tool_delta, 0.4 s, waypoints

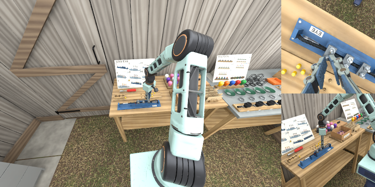R 68 641 554, 0 100 1, -65 1 -76, 16. Base. Camera 726, 0 73 69, 100 0 0

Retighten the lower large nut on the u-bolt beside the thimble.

R501498507499500544499
